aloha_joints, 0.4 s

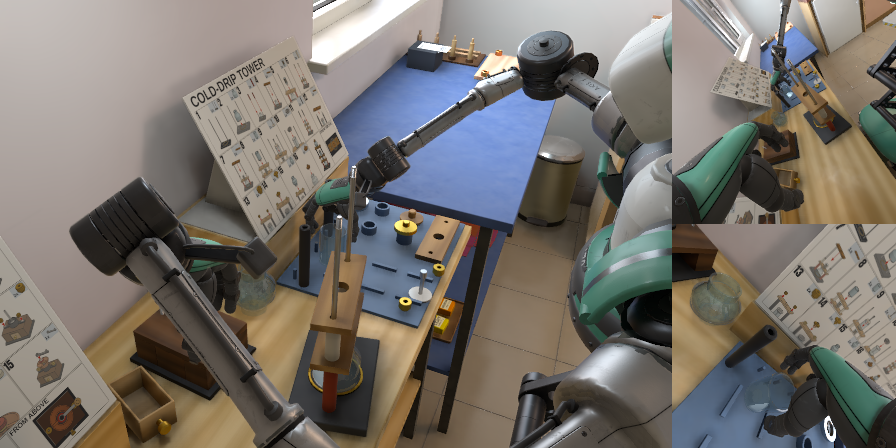R joints 108 49 -125 102 50 -51 70, 566 -234 878, 1 -15 -99, 100 1 0, 71, tips 15 4 124, 24 90 126, 6 90 125, -10 40 66, -22 39 60. L joints 72 60 -39 87 106 -97 -50, 490 298 1100, 0 0 -100, -21 98 0, 66, tips 15 -6 124, 24 -86 125, 6 -87 126, -10 -40 66, -21 -39 60. Torso joints 270. Base. Camera 186 704 1565, 31 -78 -55, -92 -40 4
[1.248, 1.042, -0.674, 1.515, 1.854, -1.695, -0.872, 0.68, 0.015, -0.006, 0.124, 0.024, -0.086, 0.125, 0.006, -0.087, 0.126, -0.010, -0.040, 0.066, -0.021, -0.039, 0.060, 1.891, 0.854, -2.190, 1.775, 0.876, -0.884, 1.228, 0.74, 0.015, 0.004, 0.124, 0.024, 0.090, 0.126, 0.006, 0.090, 0.125, -0.010, 0.040, 0.066, -0.022, 0.039, 0.060, 0.270, 0.000, 0.000, 0.000]

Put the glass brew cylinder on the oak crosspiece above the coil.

[1.252, 1.041, -0.673, 1.514, 1.855, -1.698, -0.870, 0.68, 0.015, -0.006, 0.124, 0.024, -0.087, 0.125, 0.006, -0.087, 0.126, -0.010, -0.040, 0.066, -0.021, -0.039, 0.060, 1.862, 0.864, -2.153, 1.774, 0.865, -0.903, 1.222, 0.74, 0.015, 0.004, 0.124, 0.024, 0.090, 0.126, 0.006, 0.089, 0.125, -0.010, 0.040, 0.066, -0.021, 0.039, 0.060, 0.269, 0.000, 0.000, 0.000]
